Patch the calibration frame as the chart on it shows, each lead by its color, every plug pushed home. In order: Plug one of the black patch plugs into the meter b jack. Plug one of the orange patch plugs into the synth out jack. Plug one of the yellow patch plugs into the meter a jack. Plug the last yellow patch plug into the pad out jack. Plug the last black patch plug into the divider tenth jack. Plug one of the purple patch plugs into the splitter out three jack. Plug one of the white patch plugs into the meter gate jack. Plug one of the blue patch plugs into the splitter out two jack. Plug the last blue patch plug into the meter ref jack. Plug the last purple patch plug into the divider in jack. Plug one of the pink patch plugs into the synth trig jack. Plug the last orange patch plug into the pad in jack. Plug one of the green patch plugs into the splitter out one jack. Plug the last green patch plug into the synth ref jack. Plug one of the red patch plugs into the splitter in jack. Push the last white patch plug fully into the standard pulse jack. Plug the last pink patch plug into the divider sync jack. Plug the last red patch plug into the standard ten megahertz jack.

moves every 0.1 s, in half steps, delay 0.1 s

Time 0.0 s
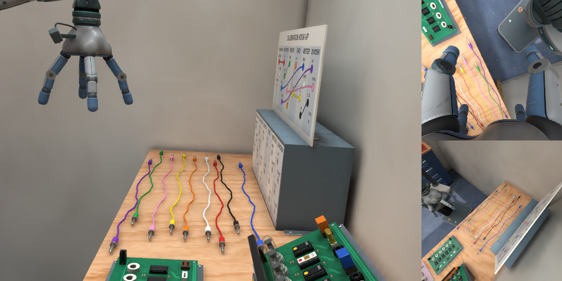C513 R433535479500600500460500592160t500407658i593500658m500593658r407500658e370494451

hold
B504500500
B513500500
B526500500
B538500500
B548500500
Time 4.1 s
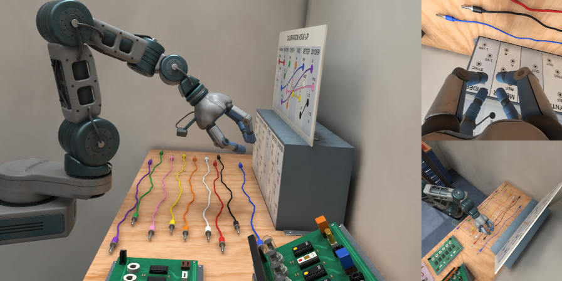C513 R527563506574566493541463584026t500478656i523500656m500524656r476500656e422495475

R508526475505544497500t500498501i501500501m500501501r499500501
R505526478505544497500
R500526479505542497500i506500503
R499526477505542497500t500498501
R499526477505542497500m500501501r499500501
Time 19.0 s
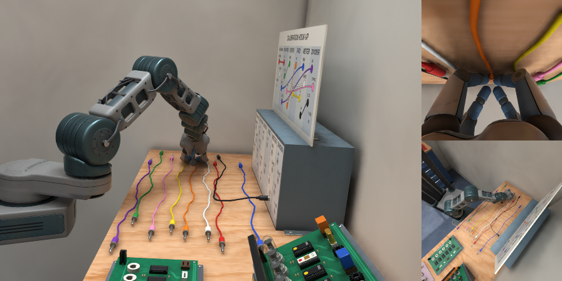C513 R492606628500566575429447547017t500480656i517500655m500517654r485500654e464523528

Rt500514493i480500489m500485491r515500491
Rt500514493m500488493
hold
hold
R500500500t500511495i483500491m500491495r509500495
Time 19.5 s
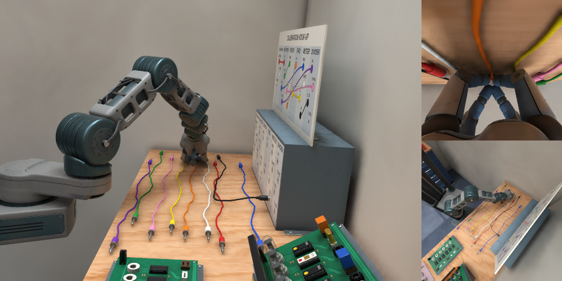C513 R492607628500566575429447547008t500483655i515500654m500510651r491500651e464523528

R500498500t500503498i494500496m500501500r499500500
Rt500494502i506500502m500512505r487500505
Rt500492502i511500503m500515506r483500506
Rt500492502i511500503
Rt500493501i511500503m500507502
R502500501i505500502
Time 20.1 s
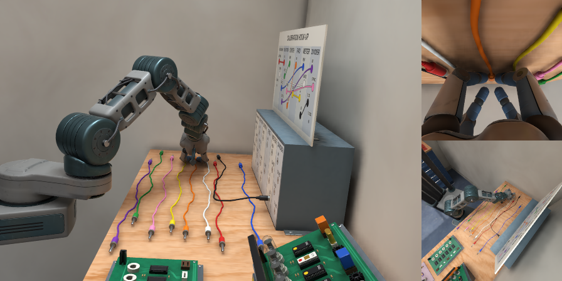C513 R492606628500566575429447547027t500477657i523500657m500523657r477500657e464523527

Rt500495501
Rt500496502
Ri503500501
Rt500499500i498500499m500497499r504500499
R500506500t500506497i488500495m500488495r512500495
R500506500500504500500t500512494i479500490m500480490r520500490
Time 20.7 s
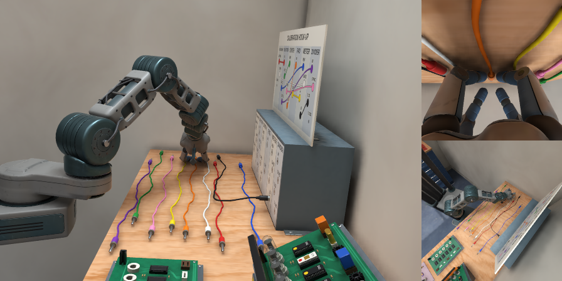C513 R492606628501566575429447547031t500474657i525500657m500525657r476500657e464523527

R500504500t500515493i476500487m500476487r523500487
R502502501t500510495i485500492m500487493r513500493
Rt500505499i495500498m500500501r500500501
Rt500503500i499500500m500504503r497500503
Rm500503502
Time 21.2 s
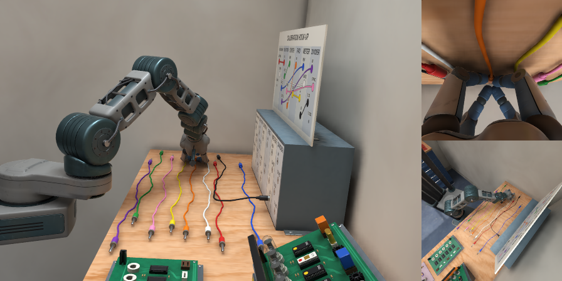C513 R492607628502565576430447548013t500478655i515500653m500511651r489500651e464523528

Rt500505498i495500497m500499499r501500499
Rt500507497i491500495m500495497r505500497
Rt500508496i488500494m500492496r507500496
Rt500506497i492500496m500496498r504500498
Rt500504498i494500497m500499500r501500500
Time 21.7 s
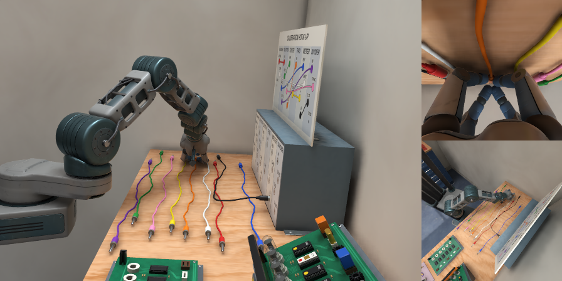C513 R492607628502566575430447548012t500479655i515500653m500511651r490500651e464523528

Rt500502499i497500499m500502501r497500501
Rt500505498i493500497m500498499r502500499
R500498500t500508496i489500494m500493496r507500496
R500492500t500510495i486500492m500490494r510500494
R500482500t500509496i488500493m500493496r507500496
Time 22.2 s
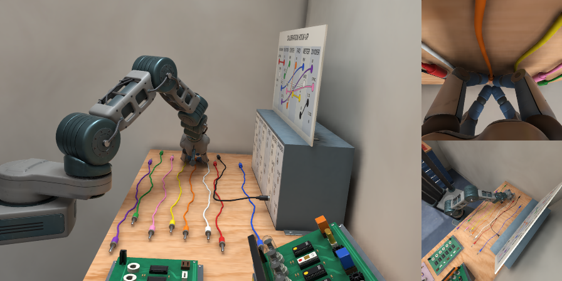C513 R492607628502566575430447548013t500479655i515500653m500511651r490500651e464523528

R501470498t500503499i497500499m500502501r498500501
R499460489500502500500
R499452477500506500500
R505450457498516499500t500506498i495500498m500498500r502500500
R514454441498530501500i493500497m500496499r503500499
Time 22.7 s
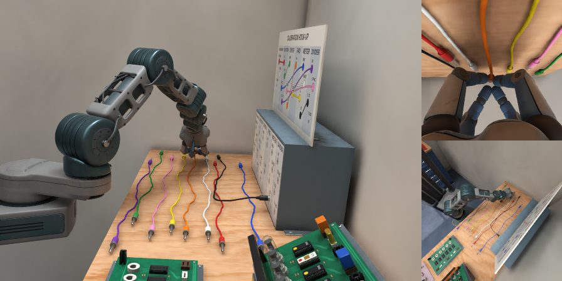C513 R492597625504566575432447550015t500478655i515500654m500512652r488500652e461518524

R518464434499540502500
R520474435500544500500t500508497i490500495m500494497r506500497
R523482438498546499500t500510495i488500493m500492495r508500495
R525486439498548499500t500512494i485500491m500490493r511500493
R524488441498548499500t500514493i483500490m500488492r512500492
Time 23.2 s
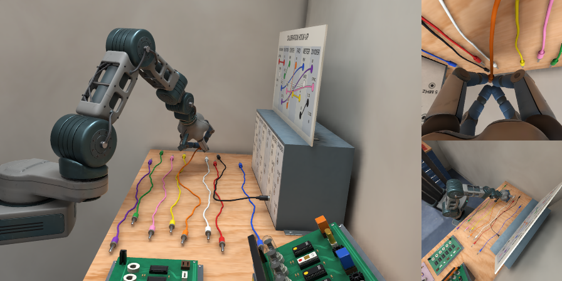C513 R498589608531566568455447572012t500479655i514500653m500510652r490500652e451506512

R524490441498548499500t500515492i481500488m500486491r514500491
R526492443498548499500
R528496444500548500500
R530498442500548500500
R530500442498548499500
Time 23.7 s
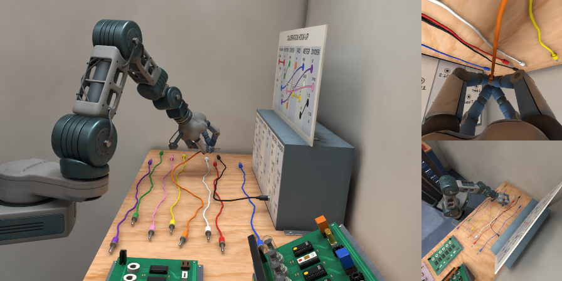C513 R506587592556567549489447584011t500479655i513500653m500509651r491500651e443502509

R532502443498548499500
R535504442500548500500
R538508438500548500500e503518524
R542510438498548499500
R550516434498546499500t500512495i484500491m500489494r510500494
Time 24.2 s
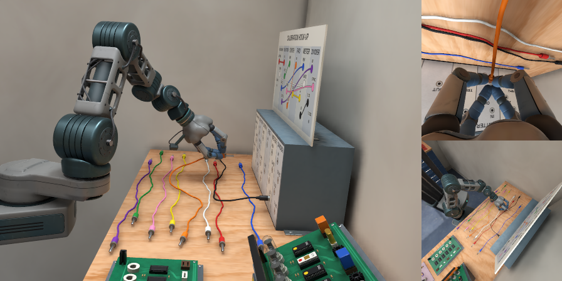C513 R515588575571567521525447581011t500479655i513500653m500509651r491500651e441503512

R555524435500542500500t500513493i483500489m500488492r512500492
R558530440500530500500t500512494i484500491m500489494r511500494
R553534451500516500500t500507497i493500496m500497499r503500499
R543534469500508500500t500504499i496500499m500501501r499500501
R534530485t500505498i495500497m500499499r501500499
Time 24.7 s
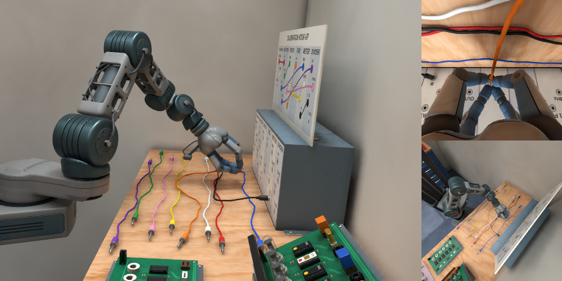C513 R530596560574567501547448571012t500479655i514500653m500510652r490500652e448508518

R518518495t500505498i496500498m500499499r501500499
Rt500507498i494500497m500498499r503500499
hold
hold
hold
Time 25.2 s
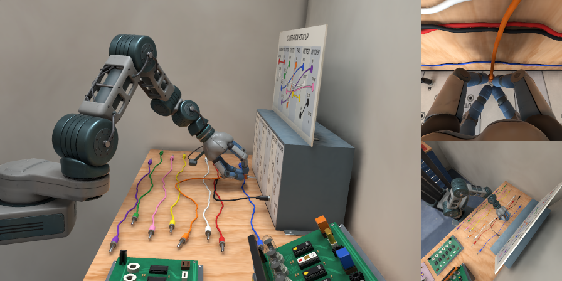C513 R533599559574567501547447571014t500479656i515500654m500512652r489500653e451510519

R505502504499492496500
R511504505500486494500
R514504502499488496500
R515500500
R516498501
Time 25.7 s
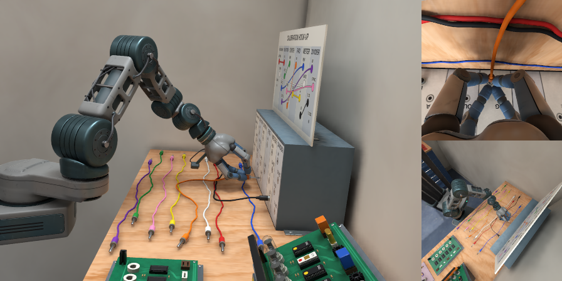C513 R535599560576565505540447574014t500479656i515500654m500512653r489500653e452511518

R516500501
R511500499
hold
hold
hold
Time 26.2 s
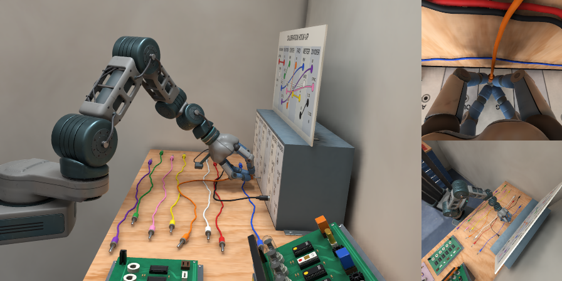C513 R538599560576565506540447574014t500479656i515500654m500512653r489500653e453511518

R504500501t500508496i491500496m500495497r505500497
R506500500t500511494i486500492m500490494r509500494
R511500499501500498500t500512494m500490494r510500494
R517500499501500496500t500514493i483500491m500487493r512500493
R521500500502500494500t500517491i479500487m500484490r516500490
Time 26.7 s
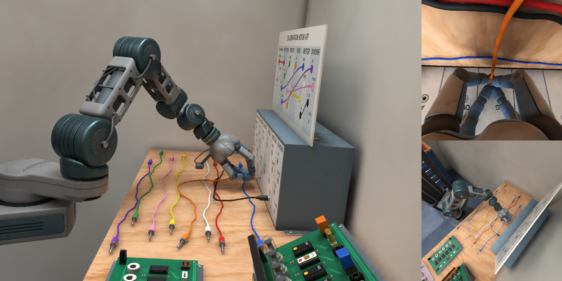C513 R539599560576565506540446574011t500479656i514500654m500510652r490500652e454511518

R523500499500500492500t500520490i475500484m500480487r520500487
R523498499501500490500t500522487i472500480m500476483r523500483
R529498501502500488500t500525485i468500476m500473479r526500479
R532500499502500488500t500527484i465500472m500470476r529500476
R532500499t500525485
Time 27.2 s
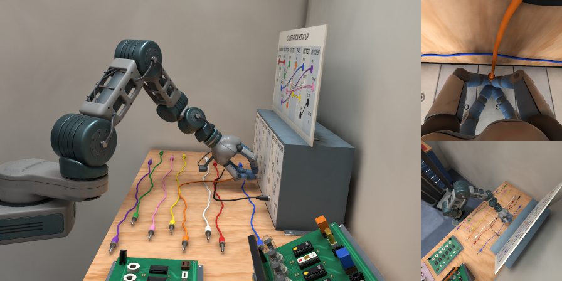C513 R542599560580560506536444575008t500482654i513500653m500509651r492500651e455513520

R532500499502502494500
hold
hold
hold
R519500500
R521500500
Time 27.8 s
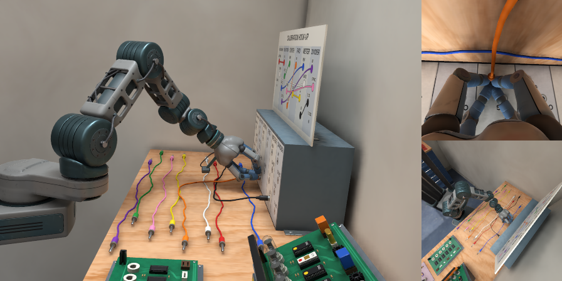C513 R544599560581559506535443574008t500482654i513500654m500509651r492500651e456514520

R521500500
hold
hold
R513500500t500522487i469500476m500474480r525500480
R506500500t500511495i485500490m500490493r510500493
R504500499t500497501i505500501m500510503r490500503
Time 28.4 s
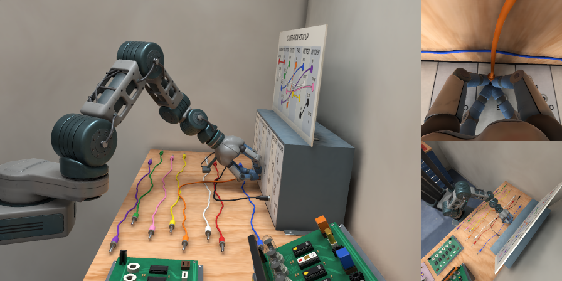C513 R544599560581558506535443574008t500482654i513500654m500509651r492500651e456514520

R498500499t500492504i513500504m500517506r482500506
R485496500t500491504i515500504m500516506
R471490498t500491503i515500504m500515506r484500506
R452478494t500496501i506500502m500512504r487500505
R432472490t500501500i500500501m500504501r495500502
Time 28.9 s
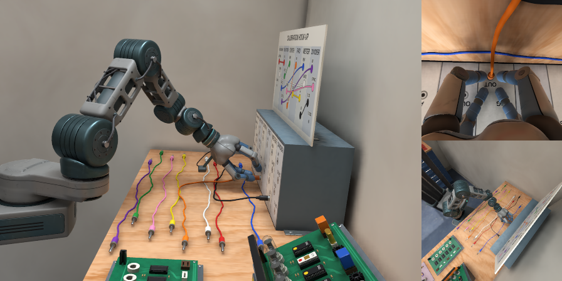C513 R540597559582557506535442574034t500472658i528500658m500525657r475500657e453513520

R415466483499504502500i498500500m500500499r499500500
R406464471499510504500i498500499m500498499r502500499
R400462459501520504500e441472467
R401466449500530506500
R410472439500540506500
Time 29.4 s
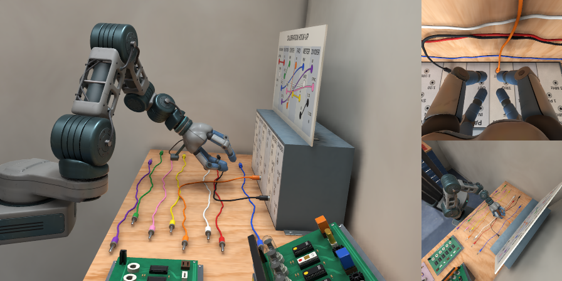C513 R516588552581559499543443570034t500474658i527500657m500527657r473500657e440504513

R423478437500548506500
R436484436500550506500
R446488437500552506500
R456492438501552504500
R464496441501552504500
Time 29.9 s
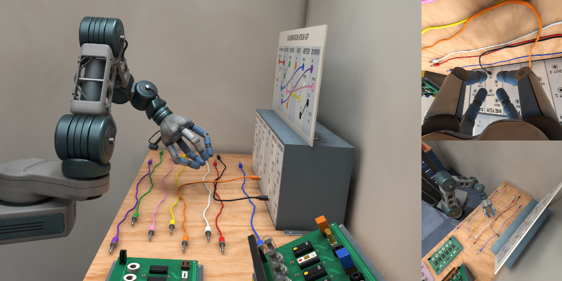C513 R498583535571564468570445546033t500474658i527500657m500527657r473500657e433501511

R469500438501552502500
R473502439501552502500
R475504438499550502500
R479506439499550502500
R483508438500550500500
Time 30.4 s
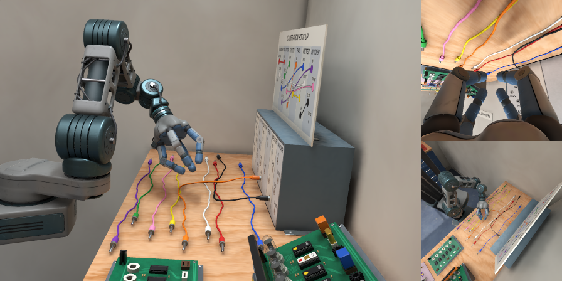C513 R490584518549565442584446510033t500474658i527500657m500527657r473500657e435502513

R486510437500550500500
R486512435500550500500e529500502
R489516434500550500500
R489522432500548500500
R493528427500546500500
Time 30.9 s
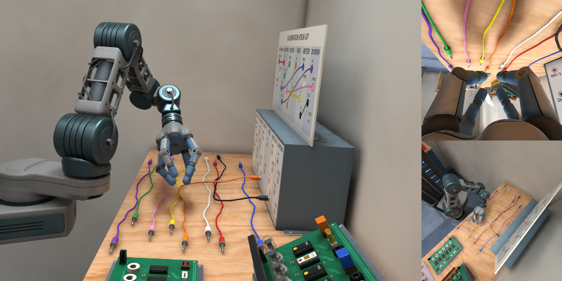C513 R486587501519565427579446472033t500474658i527500657m500527657r473500657e442503514

R494536429499536502500
R497542436499526502500
R497544455500514500500
R498540472
R499526489
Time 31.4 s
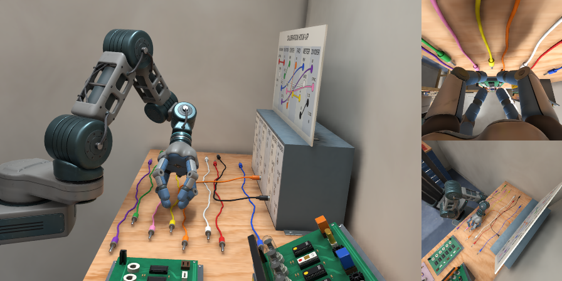C513 R484597485499565424570446453033t500474658i527500657m500527657r473500657e450507509

hold
R502500501502500501500
hold
hold
R500518494502498501500
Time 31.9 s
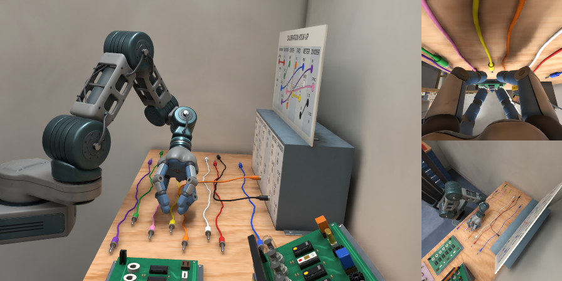C513 R484599484499565424570446453033t500474658i527500657m500527657r473500657e450508508

R498536485502496501500
R499538483500496500500
R499528489
R500514494
hold
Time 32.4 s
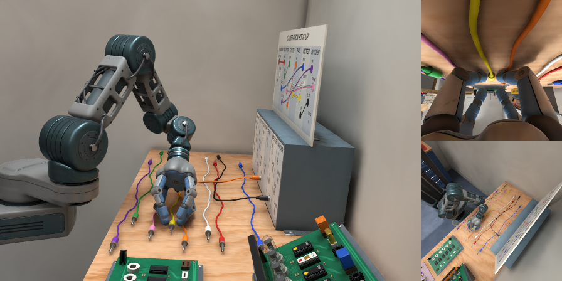C513 R484606482501565424571446455032t500476657i525500657m500527657r473500657e451511508

Ri502500501
R501504498t500497501
Rt500496501i503500502
Rt500503501i498500501m500496500r505500500
hold
Rt500503501i497500501r505500500
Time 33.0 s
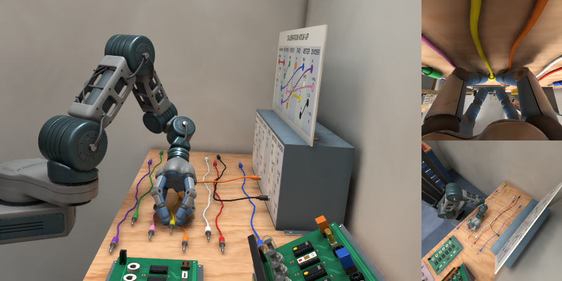C513 R484607481501566425571447454028t500478657i523500657m500525657r475500657e451510507

R501502498500500500500t500499500i502500501m500496500r505500500
Rm500496501r504500500
Rm500496500r503500500
Rt500503499i496500499m500496498r505500498
Rt500510496i485500494m500487493r514500493
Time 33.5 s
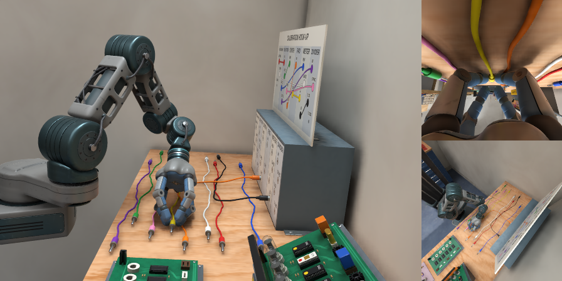C513 R484607481501566425571447454021t500479657i522500657m500519657r482500657e451511507

R501500498500500500500t500516492i476500488m500479487r522500487
Ri479500489m500483490r517500490
Rt500509497i487500494m500496498r504500498
Rt500506498i491500496m500499500r501500500
hold
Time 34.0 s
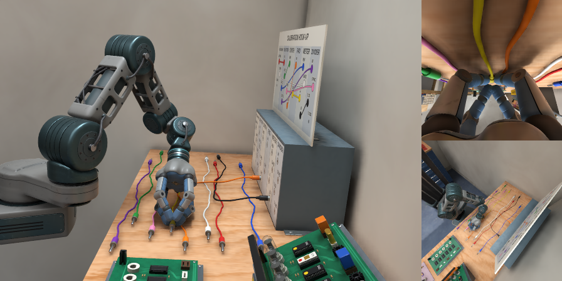C513 R484607481501566425571447454010t500482656i519500656m500511653r491500653e451511507

Rt500507497i489500495
hold
Rm500496498r503500498
R500496500t500508497i488500495r504500498
R500492500i487500494
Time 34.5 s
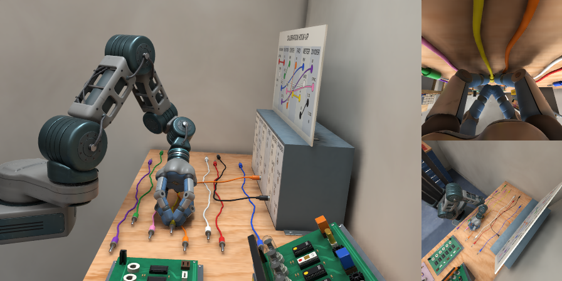C513 R484607481501566425571447454011t500482657i519500657m500512653r490500653e451511507

R500482500m500495498
R499472502
R500458508500498500500
R502450515500494500500
R509452526500482500500t500509496i485500493m500494497r506500497
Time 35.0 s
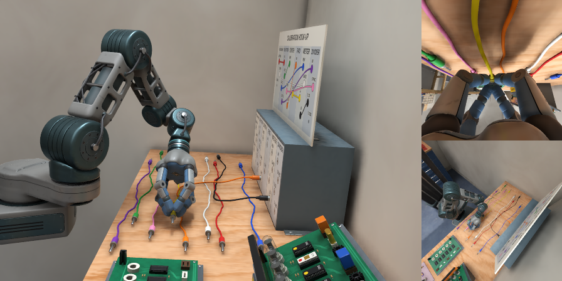C513 R484599482502566425572447455010t500482657i520500657m500511654r490500653e449507506

R519458533500468500500t500511495i482500491m500492495r509500495
R524468537500460500500t500512493i480500489m500489493r511500493
R526476537500456500500t500514492i477500487m500486491r513500491
R529482536500454500500t500508496i485500493m500494497r506500497
R529484536500452500500t500506497i487500493m500497498r503500498
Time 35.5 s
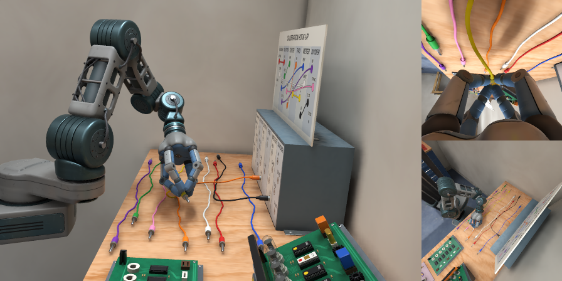C513 R490590491525567430583447479007t500484656i520500657m500510653r492500653e443502505

R529486534500452500500
R532488533500454500500i487500494
R532490533500454500500
R534492533500452500500
R534492531501452498500t500508496i485500492m500494497r505500497
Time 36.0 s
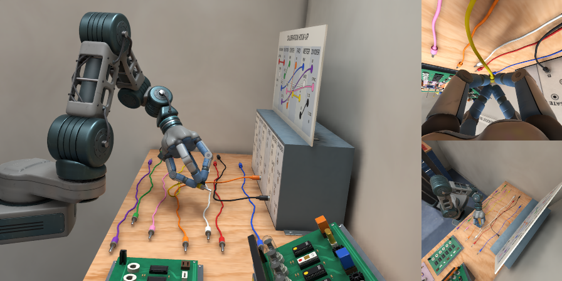C513 R499587501552567447584448516009t500483656i520500657m500512653r491500653e437499500

R536494532501454498500t500510496i482500491m500491496r508500496
R538496533500454500500t500511495i479500489m500489494r511500494
R540496533500454500500t500513493i476500487m500486492r513500492
R544496532502452501500t500515492i474500485m500484490r515500490
R548498534502452501500t500516491i471500483m500482488r518500488
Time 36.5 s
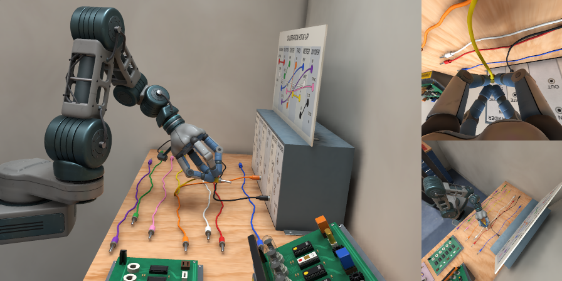C513 R510586510569567473570447549007t500484656i520500657m500510653r492500653e435496492

R554500535500454500500t500516491
R562502538500458500500r517500488
R567506535502468501500i472500483
R568508529502478499500
R561508521
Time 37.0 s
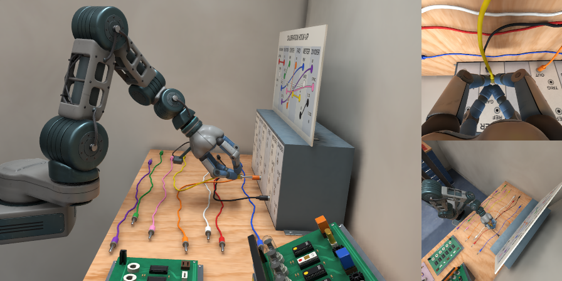C513 R525586520574567499549447570006t500485656i519500657m500510653r492500652e438496486

R547508510500496500500
R526506504
Rt500513493i475500486m500485491r514500491
Rt500508496i483500491m500494496r506500496
R500500500t500505498i487500494m500497499r502500499
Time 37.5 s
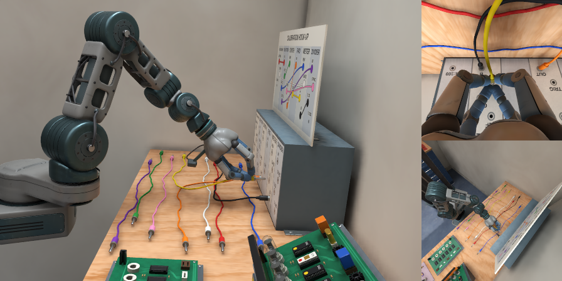C513 R533588523574567501546447572007t500484656i520500657m500510653r492500652e444498490

Rm500497498
R502500499500502500500t500506497
R507502498502506501500r504500498
R511504497501506502500
R515504498499504502500e510512503
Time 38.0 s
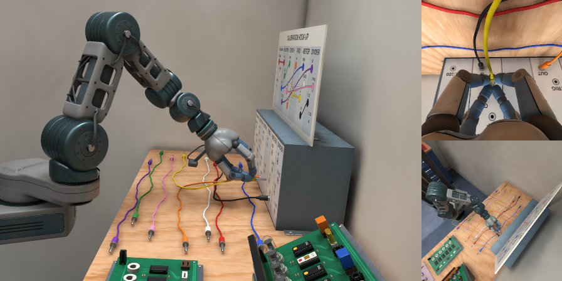C513 R534588522574567500548447570009t500483656i520500657m500512653r491500653e444499490

R517500499
R515500498
R513500500
R506500500
hold
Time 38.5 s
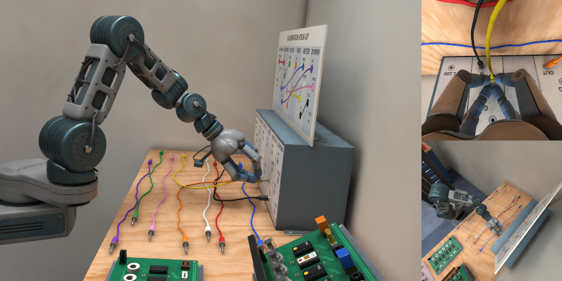C513 R538589522574568499549448570009t500484656i520500657m500512653r491500653e446500491

hold
hold
R502500501t500510494i480500489m500490494r510500494
R506500500t500512494i478500488m500488493r512500493
R513500500501500498500m500488493
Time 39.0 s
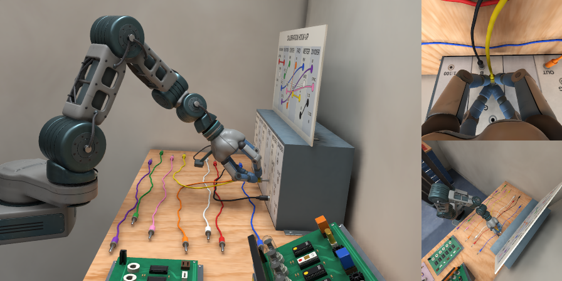C513 R538589522574567499549448570008t500484656i520500657m500511653r492500653e447500491

R516500501500500494500t500513493i476500486m500486491r513500491
R519498500501500490500t500516491i472500483m500482488r517500488
R521500500499500489500t500519489i468500479m500478485r521500485
R521498498500500487500t500521487i464500475m500475481r524500481
R527500500500500485500t500523485i461500471m500471478r527500478
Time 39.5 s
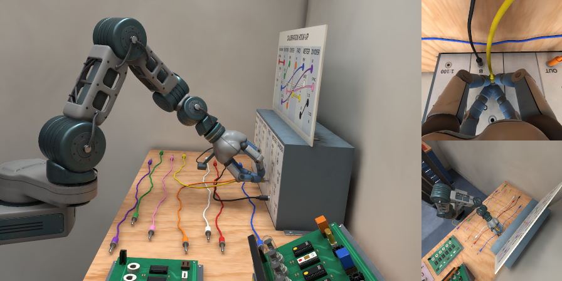C513 R541589523577563499546445570006t500485655i519500657m500510652r493500652e448501492

R532498499500500485500t500526483i458500467m500468474r530500474
R532500499501502490500t500525483
hold
hold
R513498500t500519488i467500478m500475482r523500482
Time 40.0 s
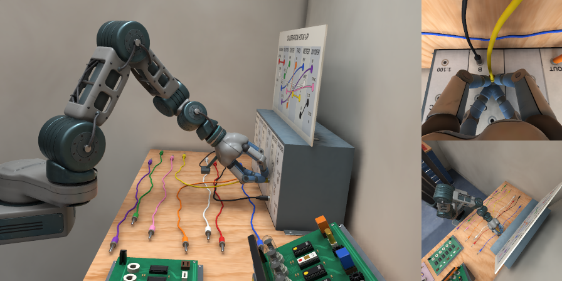C513 R543589523581559499543443570005t500486654i519500656m500510652r494500651e450503495

R506498500t500507497i488500494m500491495r508500495
R504498499t500499500i501500500m500501500r499500500
R500496500t500497500i503500500m500503500r497500500
R485492500t500495500i504500500m500504500r496500500
R468488501t500492501i504500499m500508501r489500502
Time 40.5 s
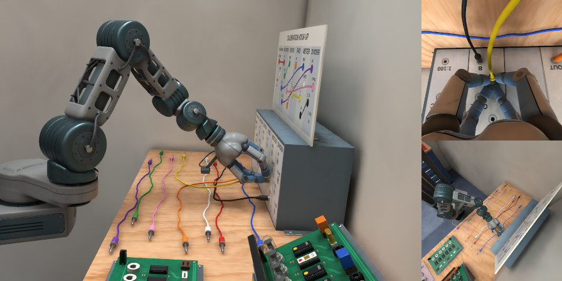C513 R543588522582558499542442569012t500483655i523500657m500514653r490500653e449503495

R448480505t500492502i504500500m500509503r487500504
R433474513t500495502i502500501m500509503r488500504
R417470525499496502500i500500501m500506503
R407468538499492504500r496500502
R405470552499484504500m500502501
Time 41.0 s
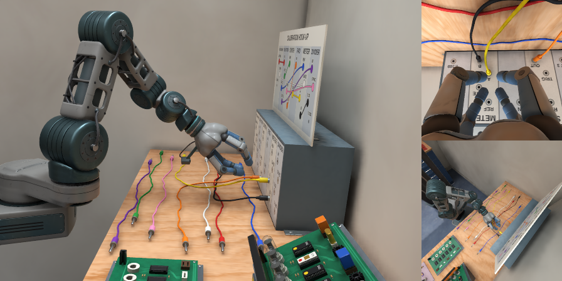C513 R526582526581558500541442570031t500474657i526500657m500524657r476500657e440498491

R408476568500474506500
R415480579500464506500m500501500r499500500
R424486585498458506500
R437492589496454505500
R447496591498450506500
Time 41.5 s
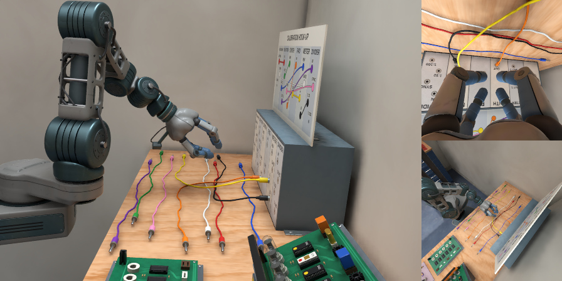C513 R504576546576561523522444580032t500474657i526500657m500526657r474500657e431494483

R454500588498450506500
R461502586499450504500
R467504588499450504500
R472506584499450504500
R476508585499450502500
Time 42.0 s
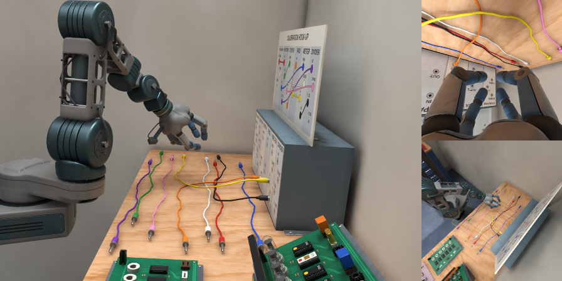C513 R493577569557565551487446583032t500474657i526500657m500526657r474500657e432494482

R478512585499450502500
R480514586500450500500
R484514587500450500500
R487518590500450500500
R489520591502450501500
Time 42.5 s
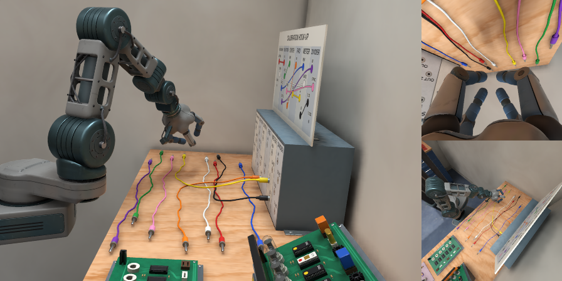C513 R486580592529566569452447570032t500474657i526500657m500526657r474500657e439496493

R488524593502450501500
R492528596500452500500e566554577
R494536603500452500500e570564586
R494540601502456501500
R497544591502468501500
